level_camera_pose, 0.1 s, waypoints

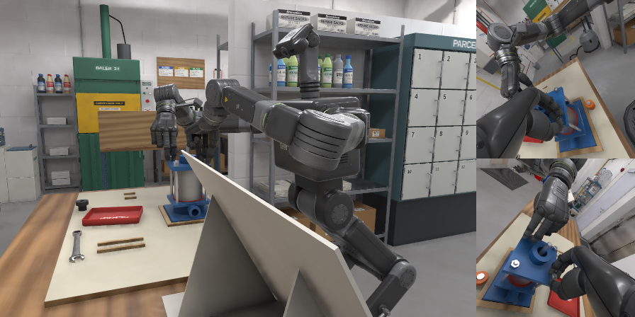R -204 158 1010, 2 100 -9, 13 -9 -99, 5, tips 14 37 123, 24 57 124, 6 58 125, -9 40 61, -21 40 56. L -92 157 955, -6 100 8, 55 10 -83, 6, tips 16 -37 124, 24 -58 126, 7 -57 125, -10 -40 62, -21 -39 56. Base. Camera 343, 0 16 99, 100 -1 0
R449540502502600491513491401005t500500500i500500500m500500500r500500500l500500500 L477539489494600508555510417006t500500500i500500500m500500500r500500500l500500500 B500500500

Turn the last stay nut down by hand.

R450540502497599490470490405000t501508498i499496499m500495498r500500497l500500498 L477539489499599510515510402000t501490496i498508497m500506497r500500497l500500499
